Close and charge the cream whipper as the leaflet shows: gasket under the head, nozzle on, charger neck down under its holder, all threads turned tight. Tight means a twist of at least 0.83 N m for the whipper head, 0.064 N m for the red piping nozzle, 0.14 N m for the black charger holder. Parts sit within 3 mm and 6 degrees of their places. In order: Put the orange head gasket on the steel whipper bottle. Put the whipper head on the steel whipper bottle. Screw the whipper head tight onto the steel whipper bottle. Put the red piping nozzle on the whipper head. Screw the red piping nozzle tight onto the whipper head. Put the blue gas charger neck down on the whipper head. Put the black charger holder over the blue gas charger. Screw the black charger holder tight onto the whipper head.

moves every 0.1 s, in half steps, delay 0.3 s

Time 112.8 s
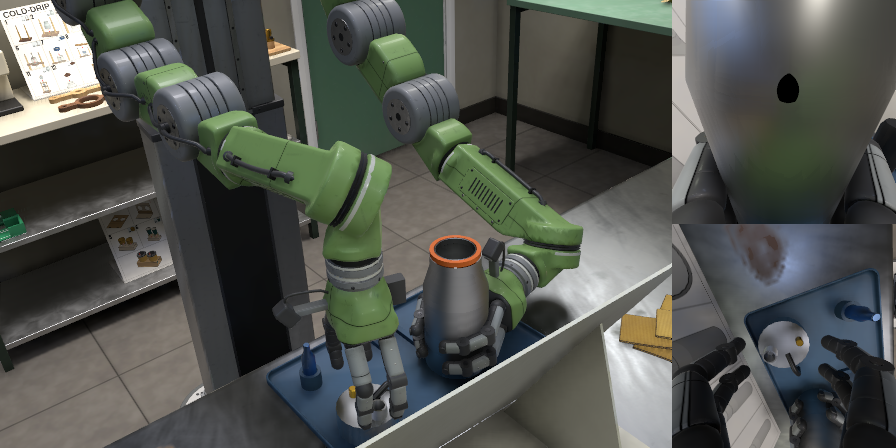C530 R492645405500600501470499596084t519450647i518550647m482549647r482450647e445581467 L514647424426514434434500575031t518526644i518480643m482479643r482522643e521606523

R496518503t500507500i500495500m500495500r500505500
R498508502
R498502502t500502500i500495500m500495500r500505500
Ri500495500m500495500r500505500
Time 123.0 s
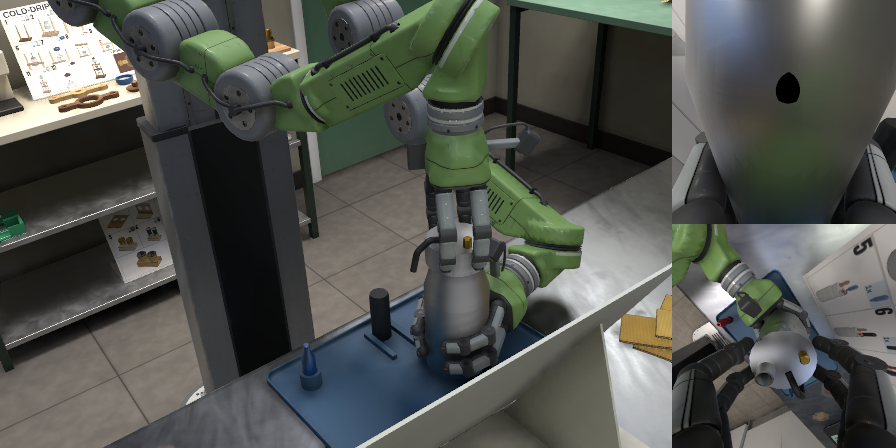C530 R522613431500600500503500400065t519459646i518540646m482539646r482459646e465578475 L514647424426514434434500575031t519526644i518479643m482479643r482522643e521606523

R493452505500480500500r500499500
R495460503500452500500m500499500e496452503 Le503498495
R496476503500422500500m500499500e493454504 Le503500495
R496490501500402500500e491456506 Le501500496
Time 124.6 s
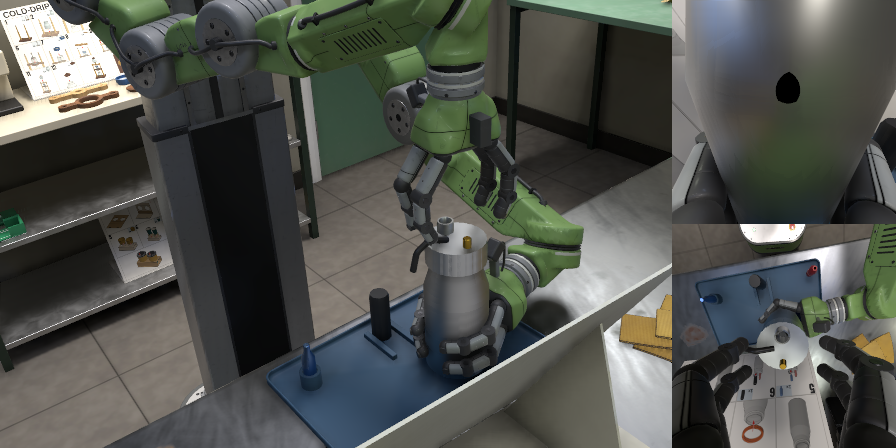C530 R522603431500600500572500570078t519453646i518547646m482548646r482453646e462556477 L514647424426514434434500575031t519526644i518479643m482479643r482522643e521607524

R496500503500386500500e504506497
R494498501500388500500e502502498
R495500503498388500500e502504498
R496498501498388500500
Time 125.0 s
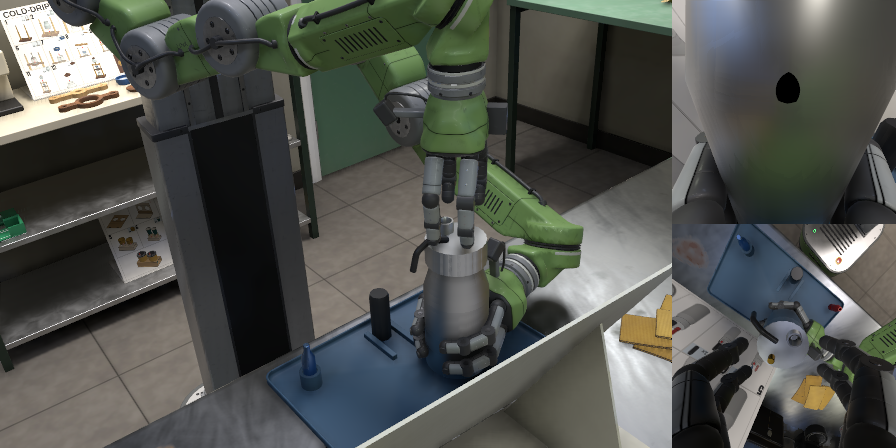C530 R523603431500600500510500599078t519453646i518547646m482548646r482453646e462557477 L514647424426514434434500575031t519526644i518479643m482479643r482522643e521606523

R496498501500394500500e502498498
R496496501500416500500
R496500501500444500500
R496498503500472500500
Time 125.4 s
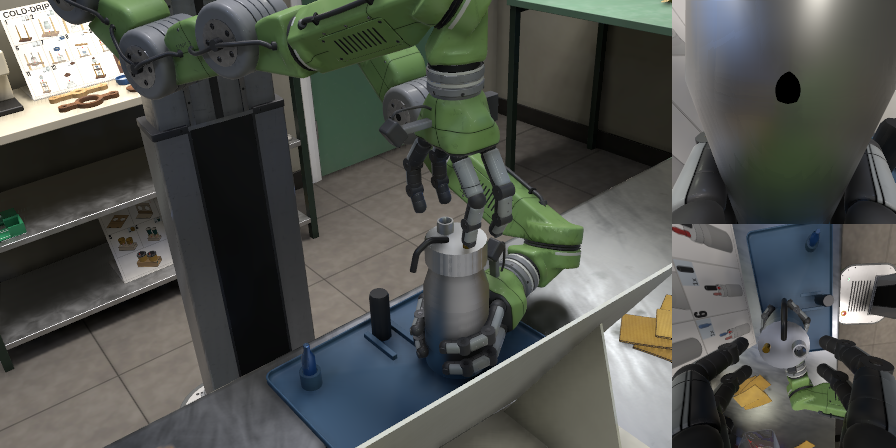C530 R522603431500600500436500577078t519453646i518547646m482548646r482453646e462556477 L514647424426514434434500575031t519526644i518479643m482479643r482522643e521606524

R496498503500490500500
hold
hold
R494508501
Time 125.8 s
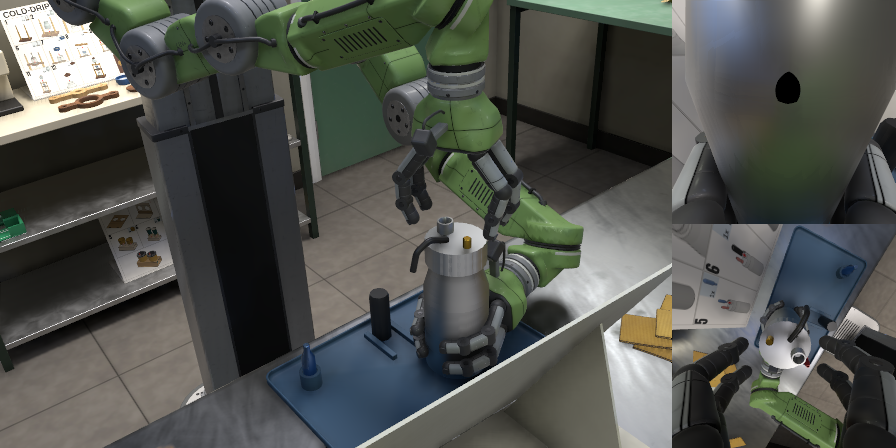C530 R522603431500600500413500550078t519453646i518547646m482548646r482453646e462556477 L514647424426514434434500575031t519526644i518479643m482479643r482522643e521607524

R494520501
R496534501
R496542501t500503500i500497500m500497500r500503500
R496540501t500505500i500494500m500495500r500505500
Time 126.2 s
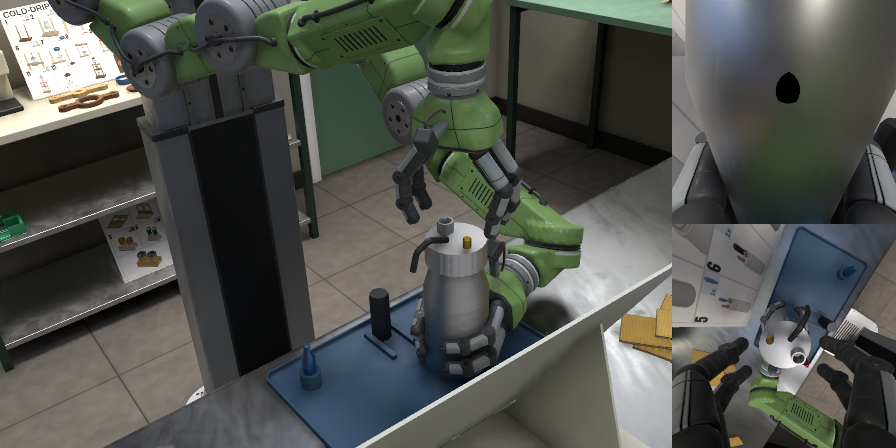C530 R522604431500600500413500550078t519453646i518547646m482548646r482453646e462557477 L514647424426514434434500575031t519526644i518479643m482479643r482522643e521607524

R496528501m500495500r500505500
Rt500505500i500495500m500495500r500505500
Rt500505500i500495500m500495500r500505500
R496498503t500505500i500495500m500495500r500505500
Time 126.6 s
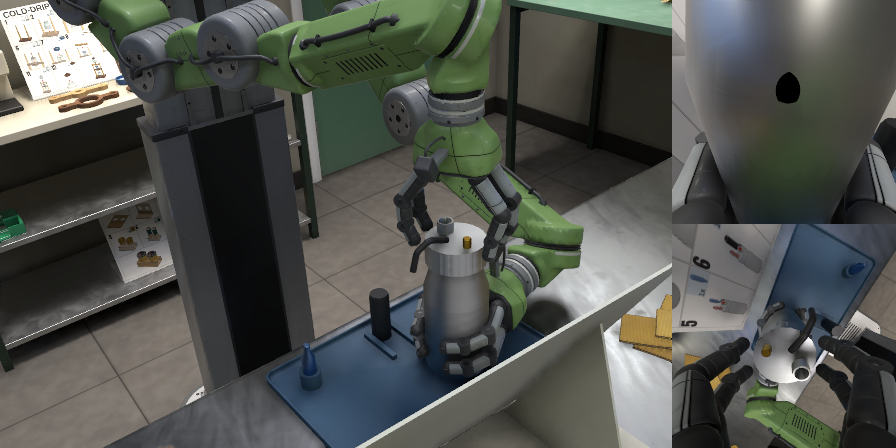C530 R522612431500600500413500550071t519457646i518544646m482544646r482456646e462562477 L514647424426514434434500575031t519526644i518479643m482479643r482522643e521607524

Rt500505500i500499500m500495500r500505500
Rt499500500m500499500r500505500
Ri500501500r500505500
Rt500506499i500490499m500491499r500508499
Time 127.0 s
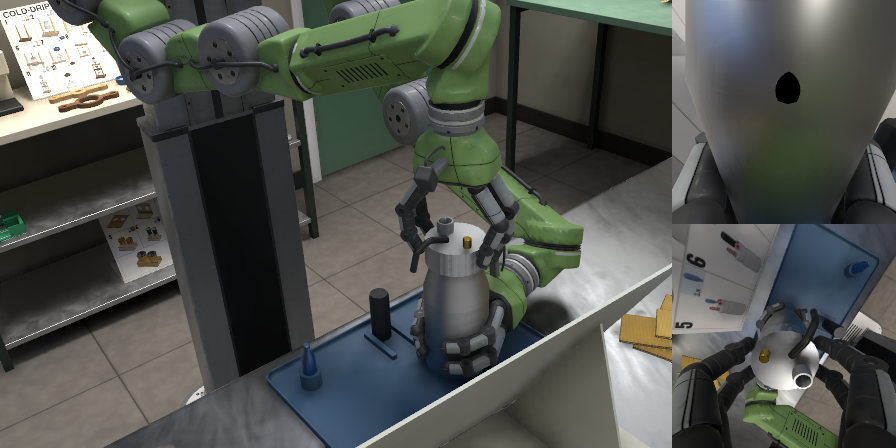C530 R522613431500600500413500550063t519461646i518540646m482540646r482461646e461563478 L514647424426514434434500575031t519526644i518479643m482479643r482522643e521607524

R496498501500504500500t500518497i500474495m500475495r500523495
R496498501500520500500t500528493i500460488m500461488r500537488
R496498501500542500500t500529492i500459487m500459486r500540486
R496500501500574498500
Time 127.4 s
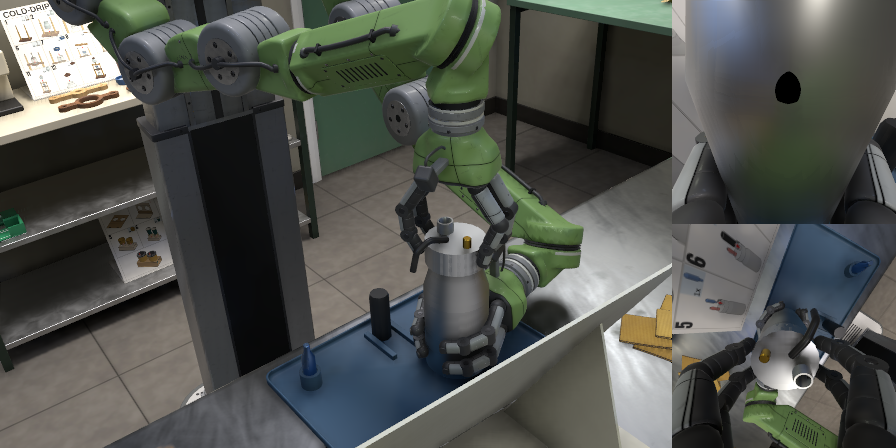C530 R522613431500600500413500550061t518462646i518540646m482539646r482463646e461563477 L514647424426514434434500575031t519526644i518479643m482479643r482522643e521607524

R496500503500600498500
R496500503500614500500
R496500503500618500500
R496500503500620498500
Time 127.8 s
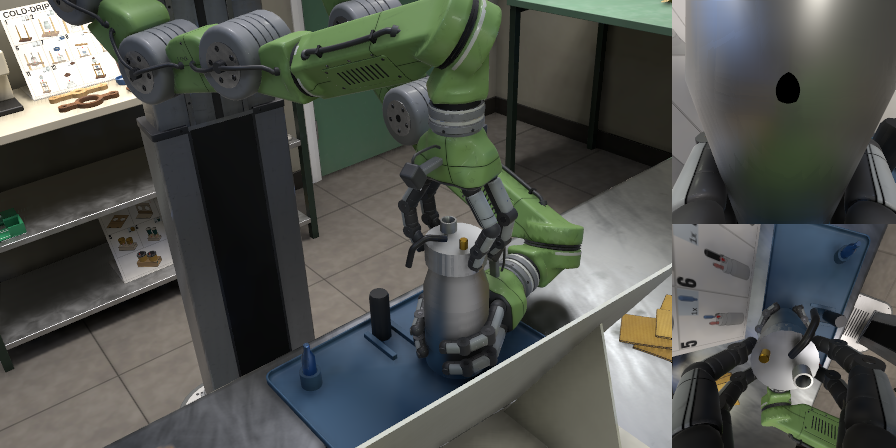C530 R522613431500600500439500579058t519464646i518538646m482537646r482465646e462566477 L514647424426514434434500575031t519526644i518479643m482479643r482522643e521607524

R496500503500620498500
R496500503500620498500
R496500503500620500500
R496500503500620498500
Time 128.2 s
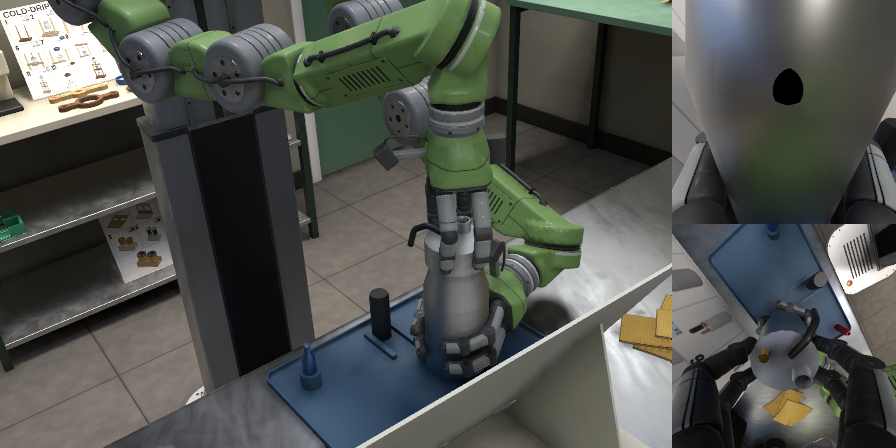C530 R522613430500600500518500598058t519464646i518538646m482537646r482465646e463570477 L514647424426514434434500575031t519526644i518479643m482479643r482522643e521607524

R498500502500620498500
R498500502500618498500
R499500504500618498500
R497500505500620498500
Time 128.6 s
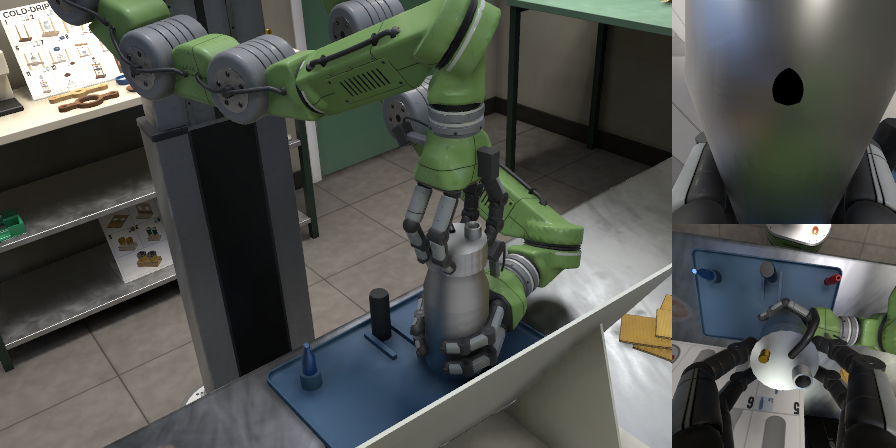C530 R522614430500600500586500552058t519464646i518538646m482537646r482465646e463573476 L514647424426513434434500575031t519526644i518479643m482479643r482522643e521607524

R498500502500620498500
R498500502500618498500
R498500502500618498500
R496500503500618498500
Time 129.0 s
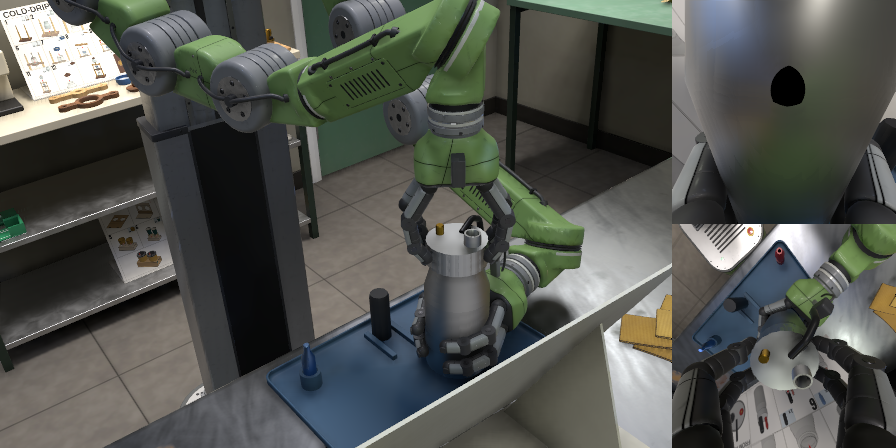C530 R522614431500600500595500470058t519464646i518538646m482537646r482464646e464575475 L514647424426513434434500575031t519526644i518479643m482479643r482522643e521606523

R496500503498614498500t500522495i500469492m500469492r500530492
R496500501498590500500t500507499i500489499m500489499r500511499
R498500502498562500500t500499500i500501500m500501500r500499500
R496500503500532498500t500499500i500501500m500501500r500499500
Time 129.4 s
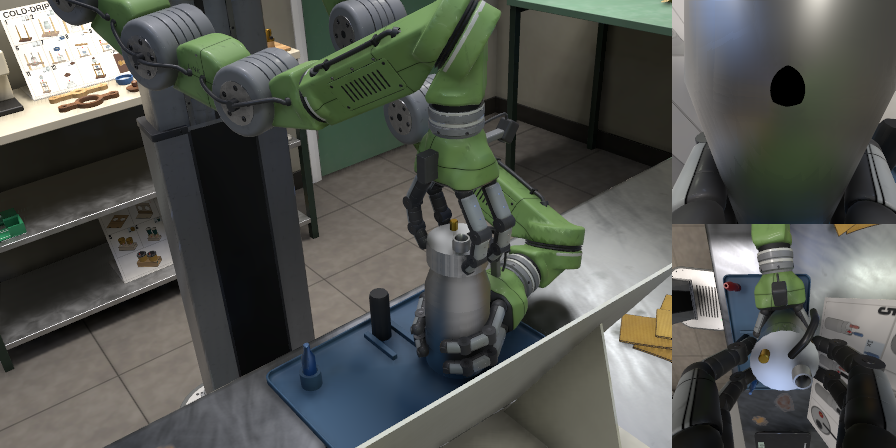C530 R522614431500600501541501409058t519464646i518538646m482537646r482464646e464577475 L514647424425513435434499575031t519526644i518479643m482479643r482522643e521606523

R496500503500512498500t500499500i500502500m500502500r500499500
Rt500499500i500502500m500502500r500499500
R496496503t500495500i500505500m500505500r500495500
R496486503t500492500i500507500m500509500r500491500
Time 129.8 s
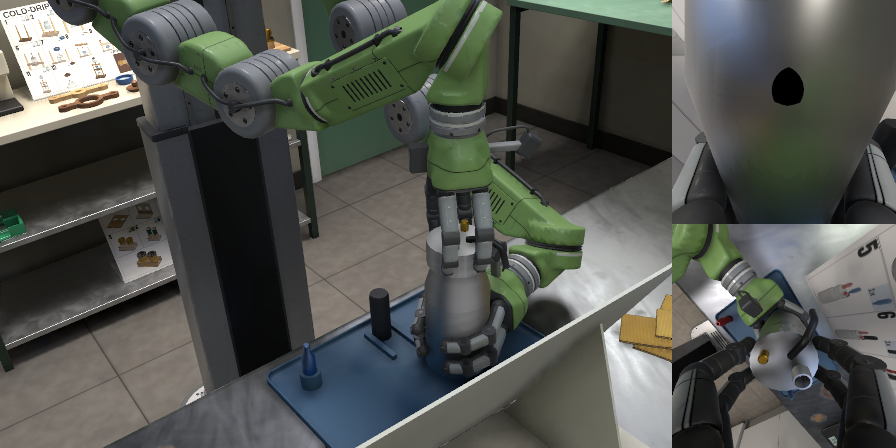C530 R522614431500600500504500400062t519461646i518540646m482539646r482461647e464577475 L514647424425513435434499575031t519526644i518479643m482479643r482522643e521606523

R496474503m500507500r500490500
R494458501498492500500m500503500r500495500
R494448501500480500500t499499500r500499500
R493458504500452500500e498450500 Le503498495
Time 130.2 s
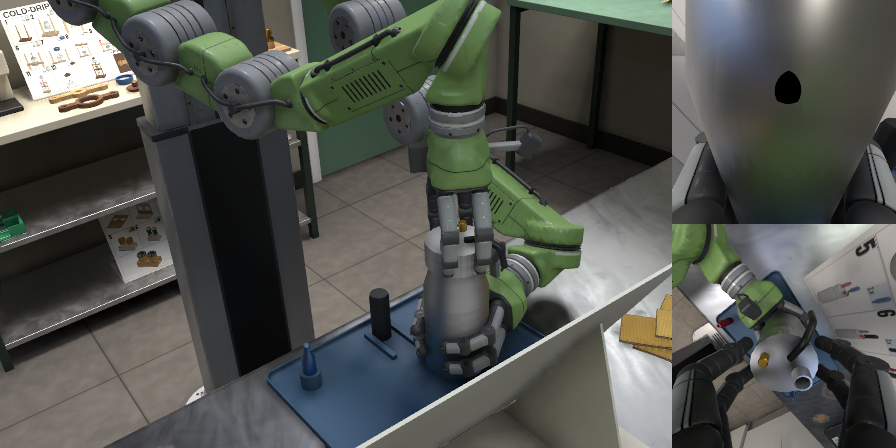C530 R523612431500600500503500400073t519455646i518545646m482546647r482455647e465576475 L514647424426514434434500575031t519526644i518479643m482479643r482522643e521607524

R493476504500422500500r500501500e493450504 Le503500495
R495490503500400500500r500501500
R496494501500390500500
R496496501500386500500
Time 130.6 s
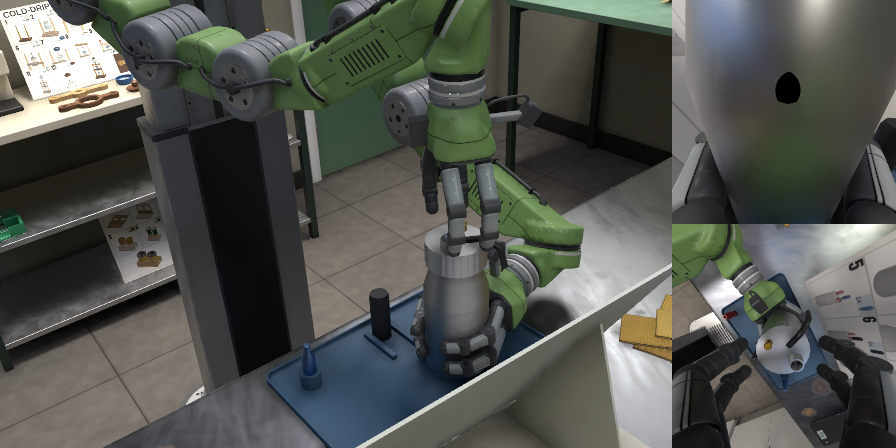C530 R522604431500600500527500404078t518453646i518547646m482547646r482452647e464567475 L514647424426514434434500575031t519526644i518479643m482479643r482522643e521607524

R496498501500386500500
R496498501500386500500
R494500501500386500500
R495498503500386500500
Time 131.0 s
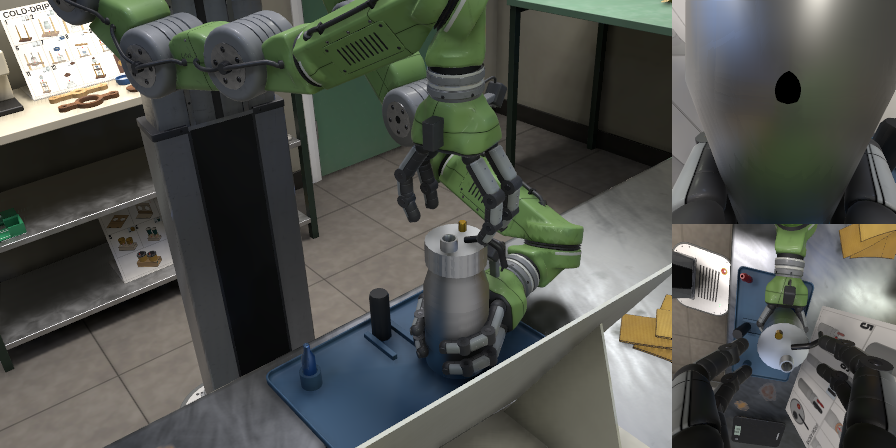C530 R522604431500600500587500451078t518453646i518547646m482547646r482452647e463563476 L514647424426514434434500575031t519526644i518479643m482479643r482522643e520607524

R496498503500386500500
R496498503498386500500
R496498501498386500500
R496498503500386500500e502490498
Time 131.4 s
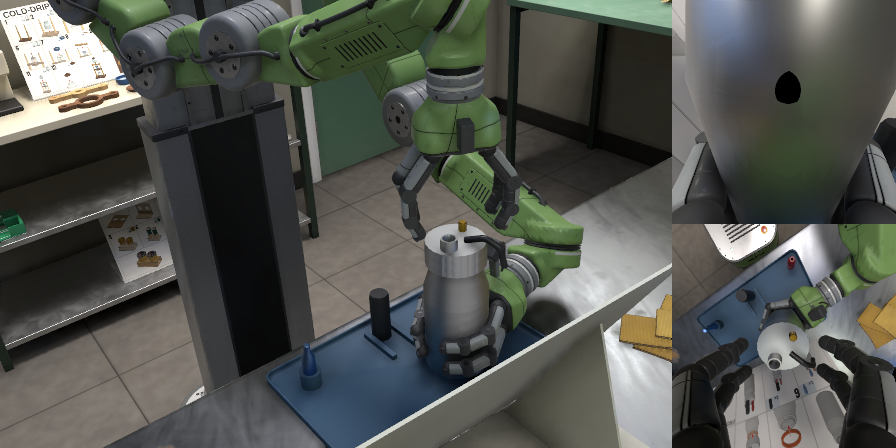C530 R522604431500600500596500529078t518453646i518547646m482547646r482452647e462559477 L514647424426514434434500575031t519526644i518479643m482479643r482522643e520607524

R496498501500386502500e505500495
R496500501500386502500
R496496503500384500500e502496498
R496498503500384500500e502502498
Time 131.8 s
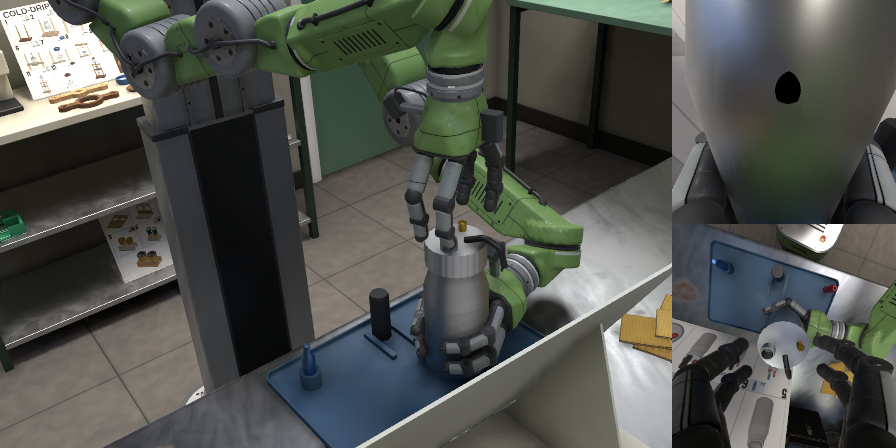C530 R522604431500600500544500590078t518453646i518547646m482547646r482452647e462557477 L514647424426514434434500575031t519526644i518479643m482479643r482522643e520608524

R496500501500386500500e502506498
R496498501500386500500e502502498
R494498501500386500500e502500498
R495498503500384500500e502502498
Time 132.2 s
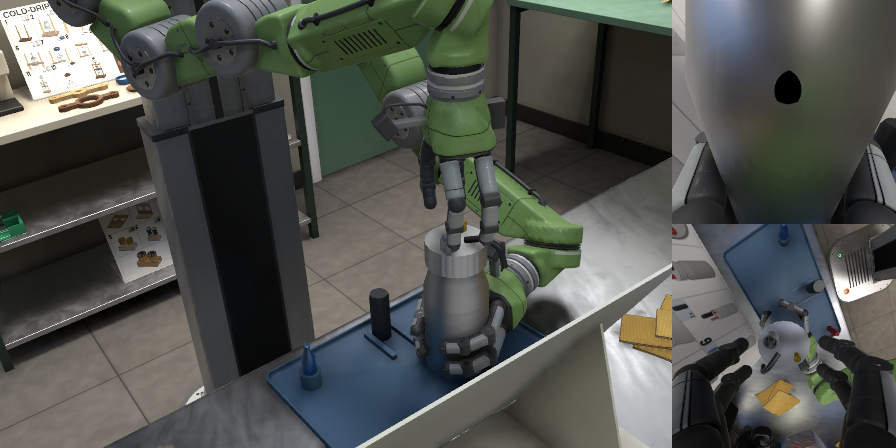C530 R522604431500600500465500594078t518453646i518547646m482547646r482452647e462557477 L514647424426514434434500575031t519526644i518479643m482479643r482522643e520608524

R496498503500384500500
R496498501500386500500e502498498 Le507478486
R496498501500386500500e501504496
R496500501500386500500e502508498
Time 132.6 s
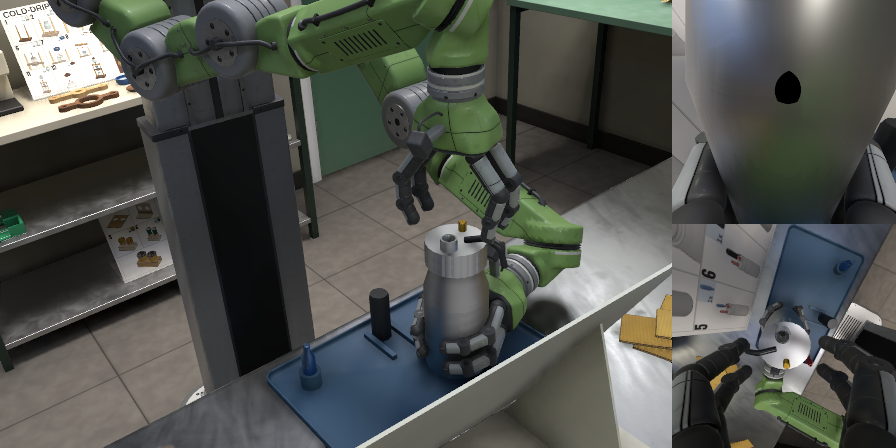C530 R522604431500600500408500538078t518453646i518547646m482547646r482452647e462557477 L514647424426514434434500575031t519526644i518479643m482479643r482522643e520609524

R496500503500386500500
R496498503500386500500e502500498
R496498503500392500500 Le505494493
R496498501500414500500
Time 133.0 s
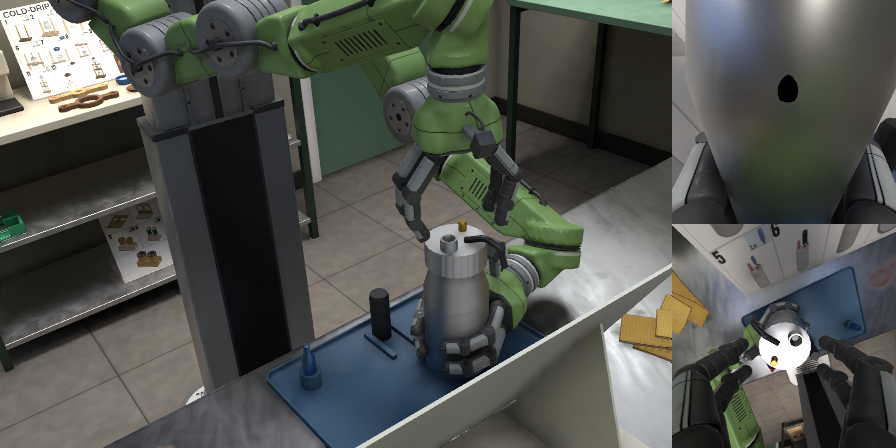C530 R522604431500600500409500459078t518453646i518547646m482547646r482452647e462557477 L514647424426514434434500575031t519526644i518479643m482479643r482522643e521607524

R496496501500440500500e501500496
R494500501500470500500 Le505496493
hold
hold
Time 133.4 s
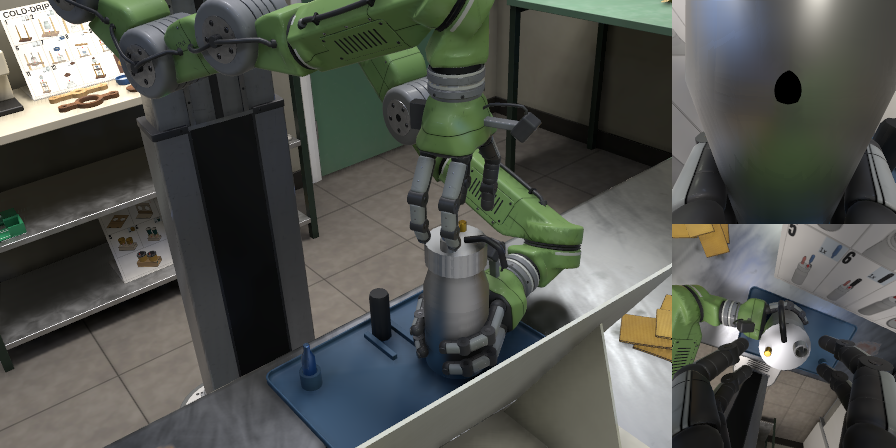C530 R522603431500600500455500411078t518453646i518547646m482547646r482452647e462556477 L514647424426514434434500575031t519526644i518479643m482479643r482522643e521607524

hold
R496506503
R498518500
R498534500
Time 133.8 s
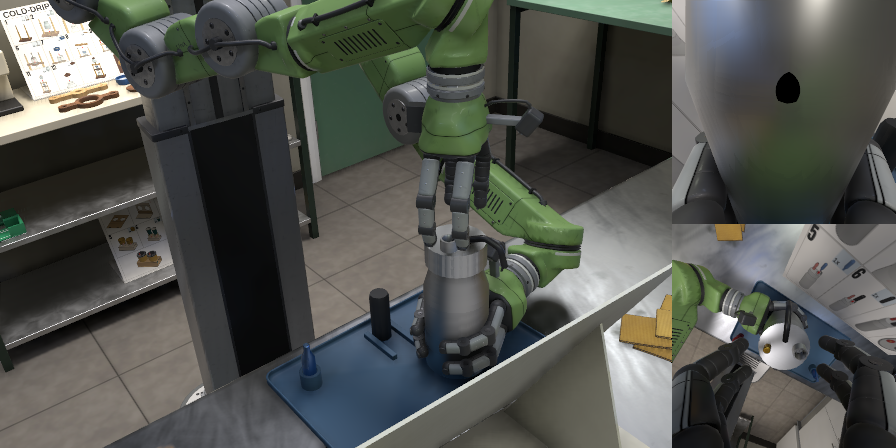C530 R522604431500600500463500407078t518453646i518547646m482547646r482452647e462557477 L514647424426514434434500575031t519526644i518479643m482479643r482522643e521606524

R496542501t500503500i500497500m500497500r500503500
R494538501t500505500i500494500m500495500r500505500
R496526501m500495500r500505500
R496514501t500505500i500495500m500495500r500505500
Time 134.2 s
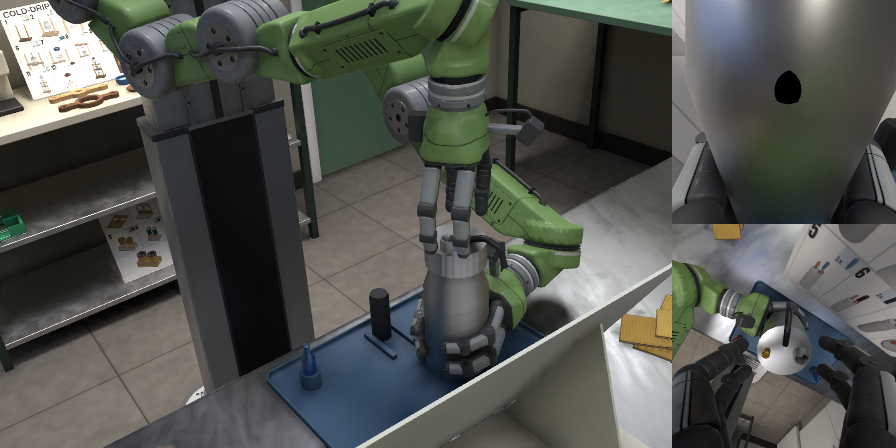C530 R522609431500600500462500407077t518453646i518547646m482547646r482453647e462561477 L514647424426514434434500575031t519526644i518479643m482479643r482522643e521606524

Rt500505500i500495500m500495500r500505500
Rt500505500i500495500m500495500r500505500
Rt500505500i500495500m500495500r500505500
Rt500499500i500499500m500500501r500500499
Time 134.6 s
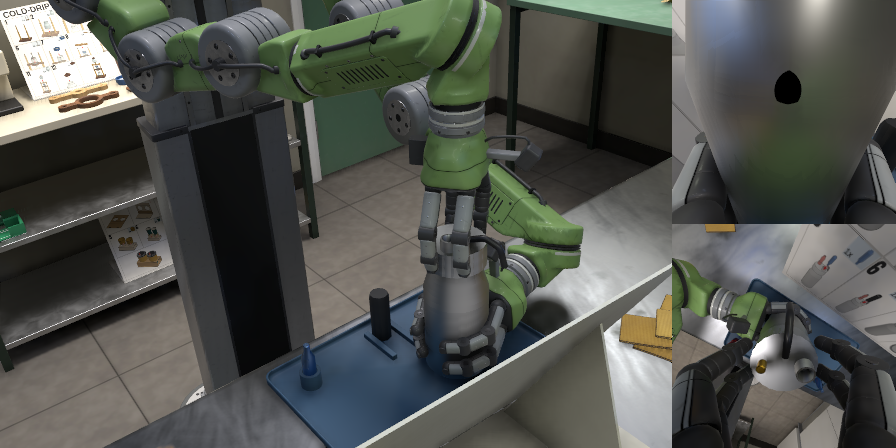C530 R522614430500600500462500407066t518459646i518541646m482542646r482458647e462564477 L514647424426514434434500575031t519526644i518479643m482479643r482522643e521606524

Rt500510499i500485498m500485498r500515498
Rt500521495i500470492m500469492r500530492
R496498501500502500500t500530492i500459486m500458486r500542487
R496498501500518500500i500461486
R496498503500542500500
R496498503500576498500t500528492
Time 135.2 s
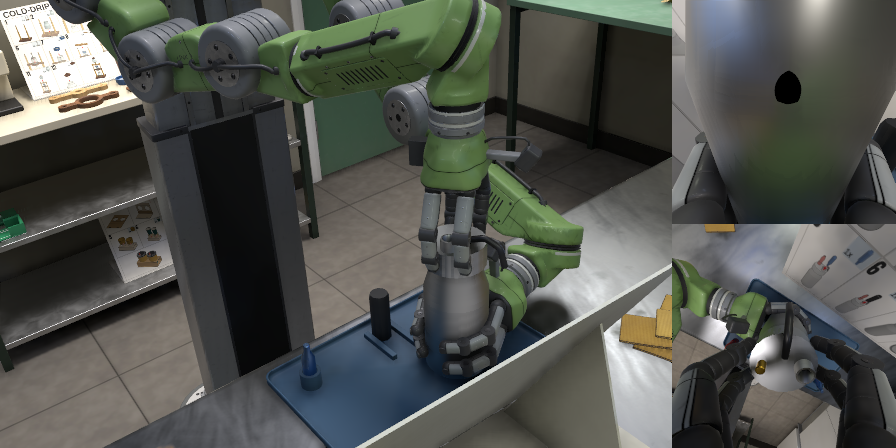C530 R522614430500600500462500407057t518463646i518536646m482538646r482462646e462564477 L514647424426514434434500575031t519526644i518479643m482479643r482522643e521606524

R496498503500602498500
R496498501500614500500
R498500502500618500500
R498500502500620498500
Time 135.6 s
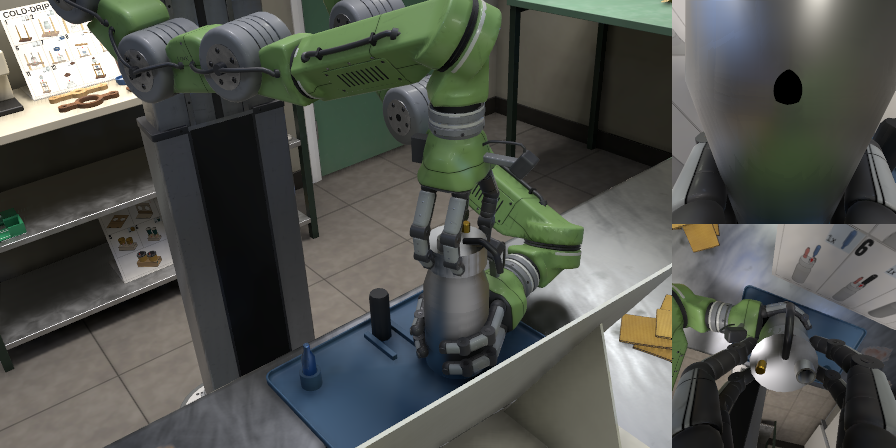C530 R522614430500600500430500428056t519464646i518536646m482537646r482463646e462567477 L514647424426514434434500575031t519526644i518479643m482479643r482522643e521606524

R496498503500620498500
R496498503500620500500
R498498502500620500500
R498498502500620498500
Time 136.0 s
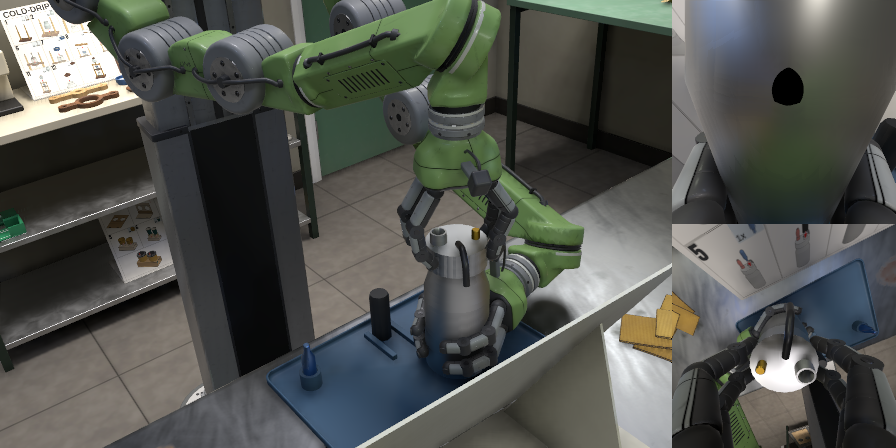C530 R522614430500600500401500514056t519464646i518536646m482538646r482463646e462570476 L514647424426513434434500575031t519526644i518479643m482479643r482522643e521606523

R498500502500620498500
R498500502500620498500
R498500502498620500500
R496500503498620500500
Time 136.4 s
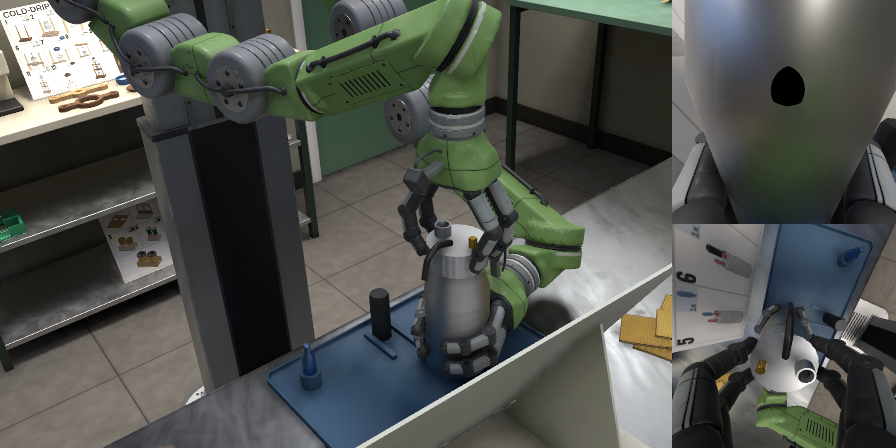C530 R522614430500600501445499584056t519464646i518536646m482538646r482463646e463573476 L514647424426513434434500575031t519526644i518479643m482479643r482522643e521606523

R496500501498620498500
R496500501500620498500
R496500501500620498500
R498500500498620500500
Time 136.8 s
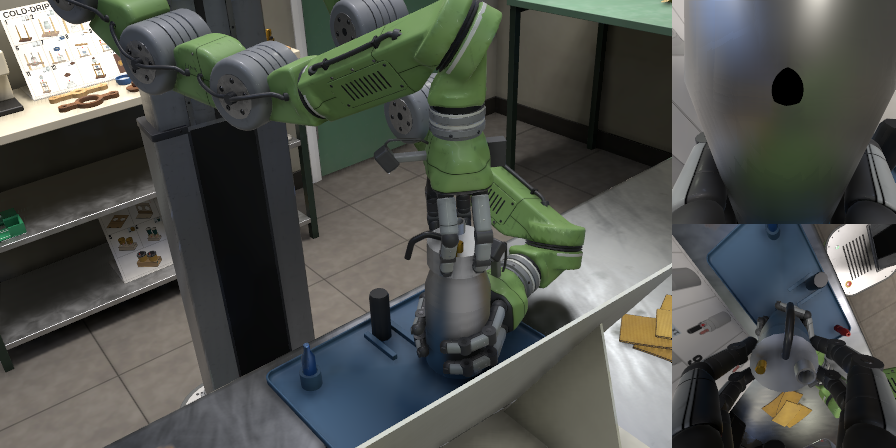C530 R522614431500600500517500599056t519464646i518536646m482538646r482463646e464575475 L514647424425513435434499575031t519526644i518479643m482479643r482522643e521606523

R496500501498620500500
R496500501500620500500
R496500501500620498500
R496500501498620498500
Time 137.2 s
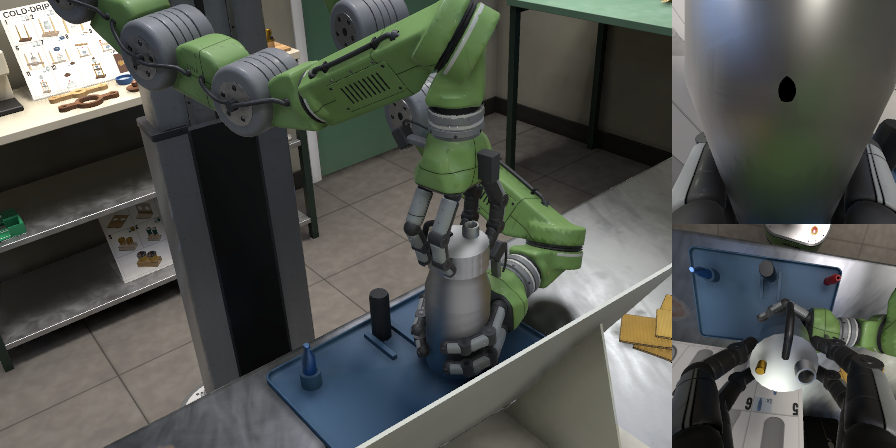C530 R522614430500600500585500552056t519464646i518536646m482537646r482463646e464576475 L514647424425513435434499575031t519526644i518479643m482479643r482522643e521605523

R494500501498620500500
R494500501500620500500
R496500501500620498500
R494500501498618498500
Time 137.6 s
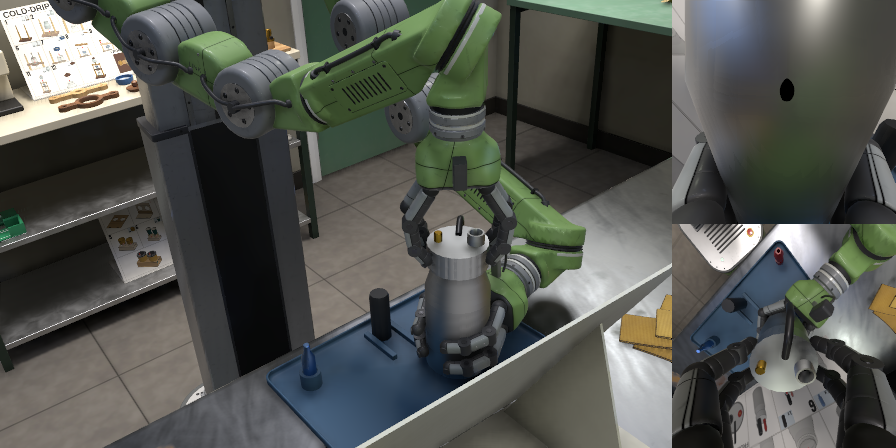C530 R523614430500600500596500470056t519464646i518536646m482537646r482463646e465577475 L514647424425513435434499575031t519526644i518479643m482479643r482522643e521606523

R494500501498612498500t499521495i501470492m501469492r501531492
R494500501500592500500t500507499i500489499m500489499r500511499
R494498501500564500500t500499500i500501500m500501500r500499500
R494498501500532500500t500499500i500501500m500501500r500499500
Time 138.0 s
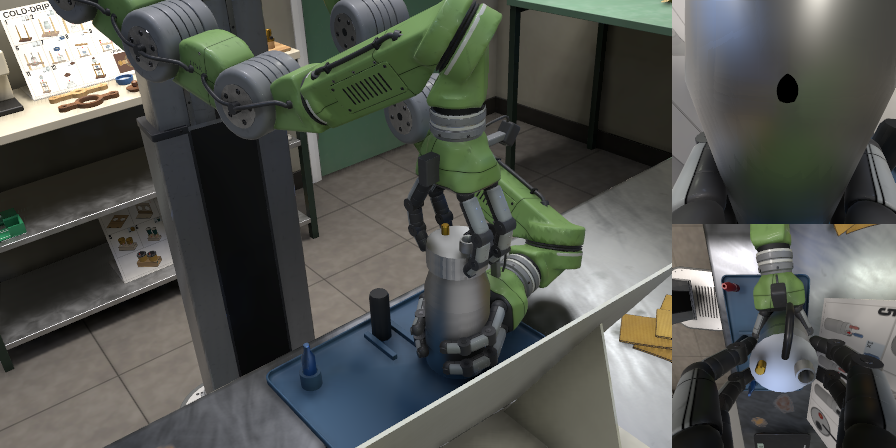C530 R523614430500600500542500409056t519464646i518536646m482537646r482463646e465577475 L514647424425514435434499575031t519526644i518479643m482479643r482522643e521606523

Rt500499500i500502500m500502500r500499500
R496500503500502498500t500499500i500502500m500502500r500499500
R496498503t500495500i500506500m500505500r500496500
R495486503t500491500i500509500m500508500r500492500
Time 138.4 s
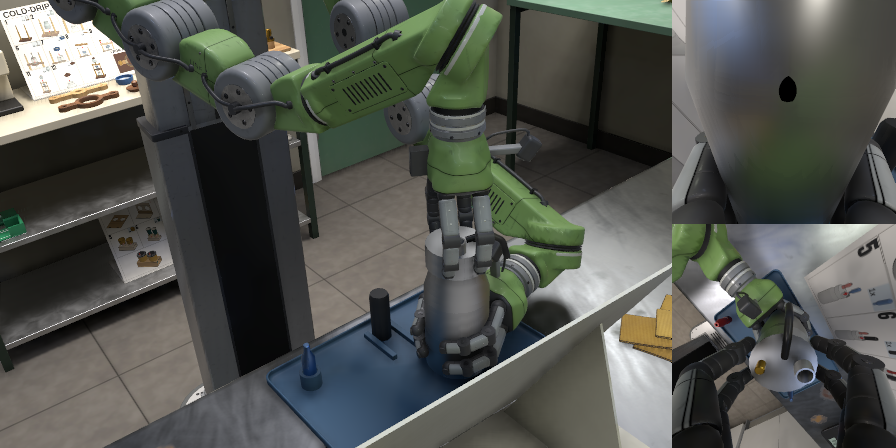C530 R522614430500600500504500400061t519461646i518538646m482539647r482460646e465577475 L514647424426514435434500575031t519526644i518479643m482479643r482522643e521606523

R494472501500498500500t500493500m500506500r500492500
R496460501500492500500t500497500r500496500
R495454503500486500500r500501500
R493458504500464500500r500501500
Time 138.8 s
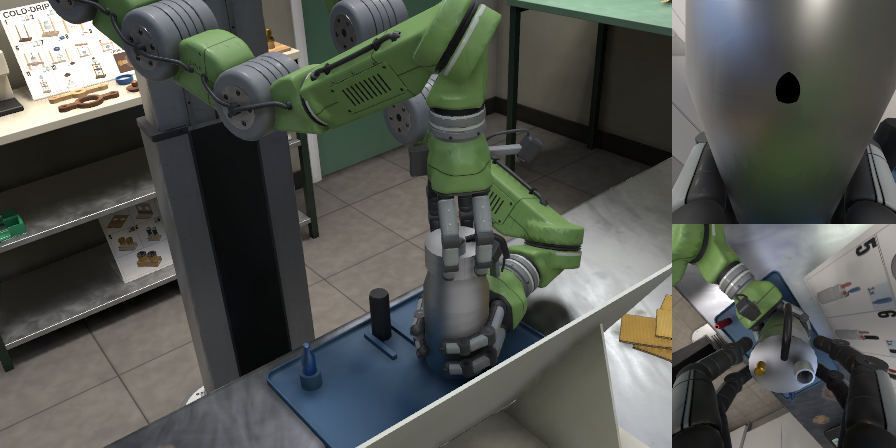C530 R523613430500600500503500400074t519454646i518544646m482545647r482454647e465576475 L514647424426514434434500575031t519526644i518479643m482479643r482522643e521606524

R491472504500432500500t499500500r500501500e495456503 Le503498495
R495484503500406500500e491450506 Le503498495
R496494503500392500500e491454508 Li501520495m501530488r501470489e501500496
R496496503500386500500
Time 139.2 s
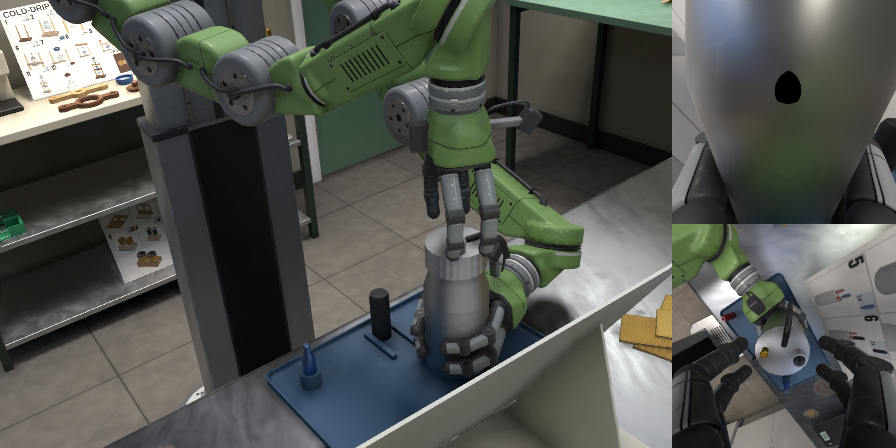C530 R523605430500600500522500402078t519453646i518547646m482547647r482453647e465569475 L514647424426514434434500575031t519526644i518479643m482479643r482522643e521606524

R496498501500384500500
R496498501500384500500
R496496501498384500500
R496498503498384500500
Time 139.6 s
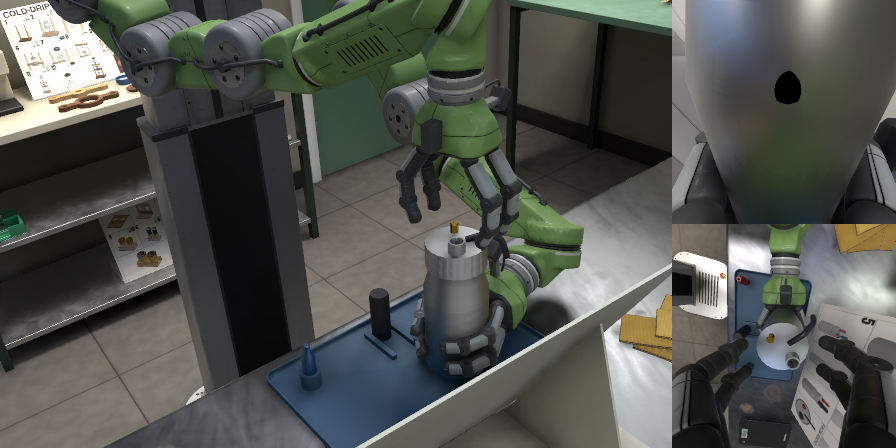C530 R522604430500600500584500445078t518453646i518547646m482547647r482453647e463562476 L514647424426514434434500575031t519526644i518480643m482479643r482522643e521607524

R496498503500384500500
R496498501500384500500
R496498501500384500500e502492498
R495498503500384500500 Le506490491
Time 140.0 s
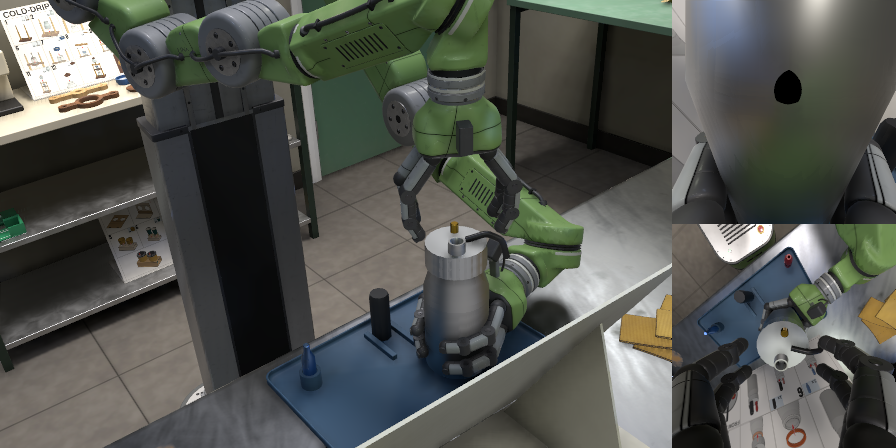C530 R522604430500600500597500525078t518453646i518547646m482547647r482453647e462558477 L514647424426514434434500575031t519526644i518480643m482479643r482522643e521607524

R494498501500384500500e503502495
R496496501500384500500e503502495
R496498501500384500500e505502497
R496498503500382500500e504500497
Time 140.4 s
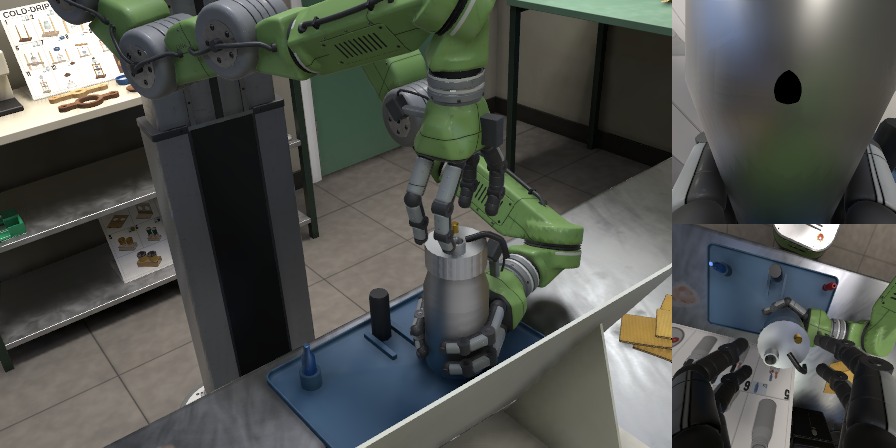C530 R522604430500600500547500588078t518453646i518547646m482547647r482453647e462557477 L514647424426514434434500575031t519526644i518480643m482479643r482522643e520607524

R496500503500384500500
R496498503498384500500e502498498
R496496503498384500500e504502497
R496500503500384500500e504506497
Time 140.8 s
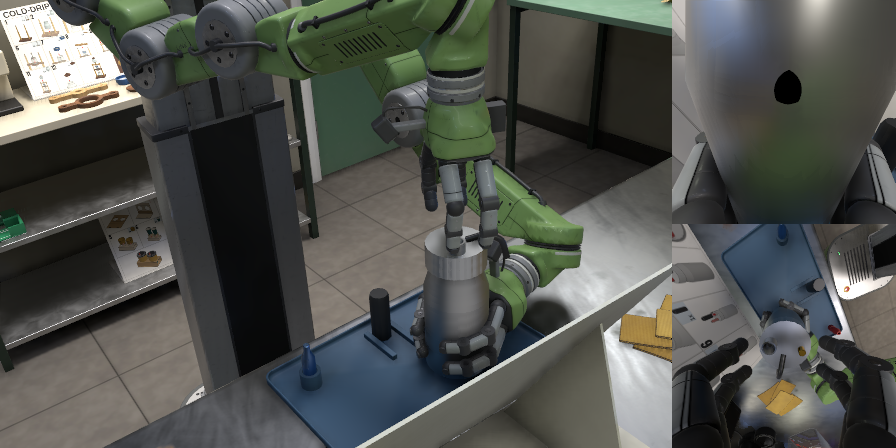C530 R522604430500600500467500594078t518453646i518547646m482547647r482453647e462557477 L514647424426514434434500575031t519526644i518480643m482479643r482522643e520608524

R496498501500382500500e501498496 Le509478486
R494498501500384500500e501500496 Le509478486
R495498503500384500500e502502498
R496500503500384500500
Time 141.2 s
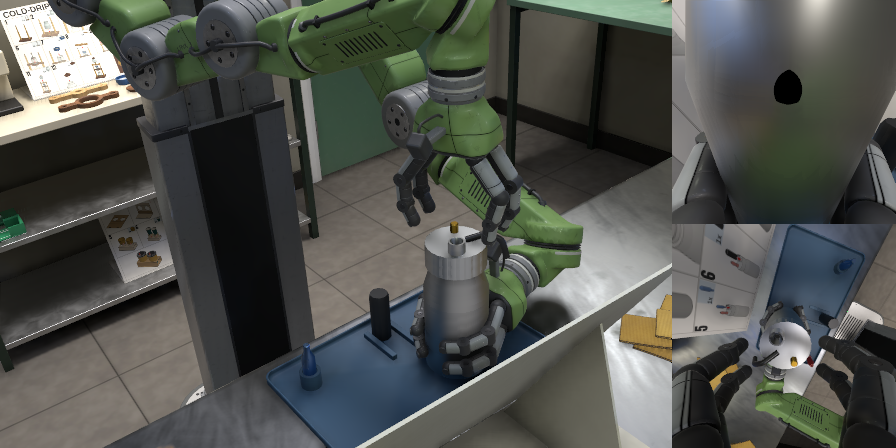C530 R523604430500600500408500539078t518453646i518547646m482547647r482453647e462557477 L514647424426514434434500575031t519526644i518480643m482479643r482522643e520609524

R496498501500386500500e502498498
R496498501500404500500
R496500501500428500500
R496498503500458500500e503504495 Le511472484
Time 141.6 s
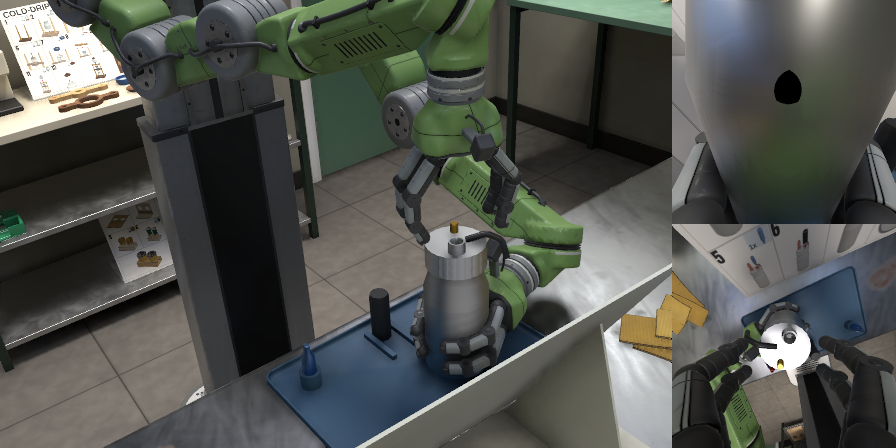C530 R522604430500600500413500450078t518453646i518547646m482547647r482453647e462557477 L514647424426514434434500575031t519526644i518480643m482479643r482522643e520609524

R496498503500482500500 Le511472484
Le511472484
Le511472484
hold
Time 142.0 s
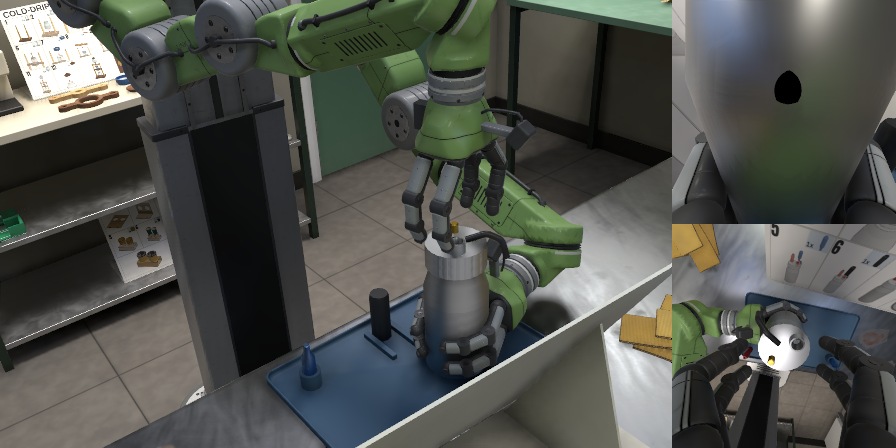C530 R522604430500600500436500423078t518453646i518547646m482547647r482453647e462557477 L514647424426514434434500575031t519526644i518480643m482479643r482522643e520609525

hold
R494500501
R494508501
R495518503
R496532503 Li501519496m501530489r501470490
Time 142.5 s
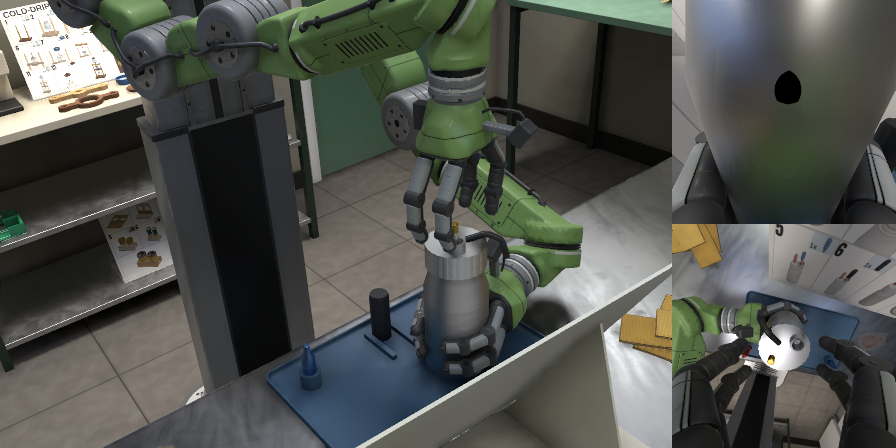C530 R522604430500600500436500423078t518453646i518547646m482547647r482453647e462557477 L514647424426514434434500575031t519526644i518480643m482479643r482522643e520609525

R496542503t500503500i500497500m500497500r500503500
R496540501t500505500i500494500m500495500r500505500 Li501519495m501530488r501470489
R496526501r500505500 Li501520495m501530488r501470489
R496512501t500505500i500495500m500495500r500505500
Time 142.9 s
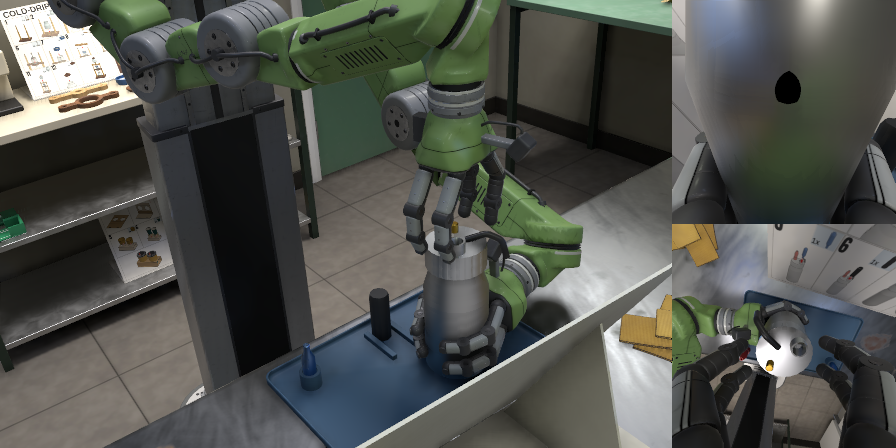C530 R522611430500600500436500423077t518453646i518547646m482546647r482453647e462562477 L514647424426514434434500575031t519526644i518479643m482479644r482522644e520609525

Rt500505500i500495500m500495500r500505500 Li501519496m501530488r501470489
Rt500505500i500495500m500495500r500505500
Rt500505500i500495500m500495500r500505500
Rt501500500i500500501m500501500r500501500
